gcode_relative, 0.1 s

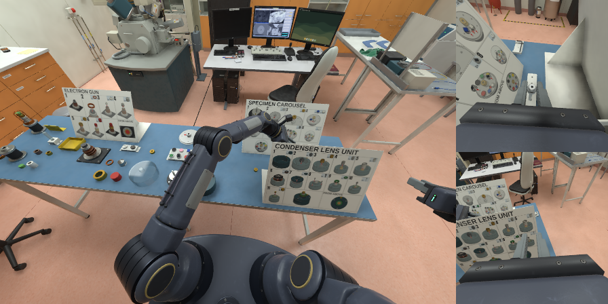R 316 -503 333, 81 -14 -57, -17 -99 0, 18. L 604 -259 149, 1 -80 -60, -100 -1 0, 19. Base. Camera 49 6 729, 63 7 -77, 11 -99 0

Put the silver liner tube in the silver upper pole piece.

T2 G91 G1 X6.0 Y20.0 Z7.7 A0.0 B0.0 C2.8 S0.0
